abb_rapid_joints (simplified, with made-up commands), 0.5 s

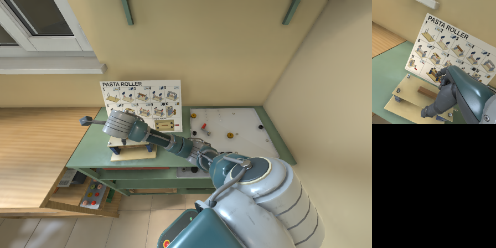R joints 35 15 -36 115 2 -109 74, 549 -50 148, 16 21 -96, 82 -57 1, 65, tips 15 -7 124, 15 103 124, 6 43 75, -10 41 66, -22 39 60. Torso joints 722. Base. Head -39 50. Camera 113 -50 618, 50 -40 -77, -63 -78 0
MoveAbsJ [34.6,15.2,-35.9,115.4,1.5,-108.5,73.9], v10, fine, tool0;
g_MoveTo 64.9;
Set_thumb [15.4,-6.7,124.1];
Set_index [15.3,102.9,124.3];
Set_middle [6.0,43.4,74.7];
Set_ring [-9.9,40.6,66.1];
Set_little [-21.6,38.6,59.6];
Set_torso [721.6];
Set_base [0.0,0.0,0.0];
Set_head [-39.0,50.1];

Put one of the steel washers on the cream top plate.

MoveAbsJ [23.2,24.5,-14.6,124.4,17.9,-111.7,73.7], v300, fine, tool0;
g_MoveTo 30.3;
Set_thumb [16.5,15.2,107.0];
Set_index [16.4,76.7,107.9];
Set_middle [6.0,43.4,74.6];
Set_little [-21.3,38.6,59.6];
Set_base [0.0,0.1,0.0];
